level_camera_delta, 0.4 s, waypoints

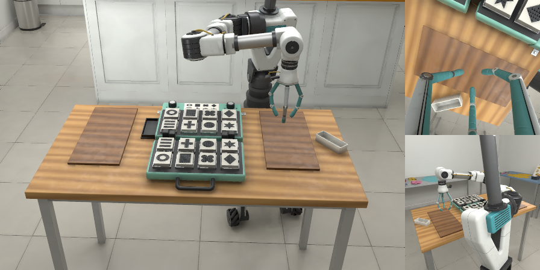R 314 871 1524, 0 100 0, 17 0 99, 52, tips 0 -32 199, 28 16 200, -28 16 200. Base. Camera 976, 0 53 85, 100 0 0

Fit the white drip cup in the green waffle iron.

R501500500500500500501t500500501i500500500m500500500 B489603475
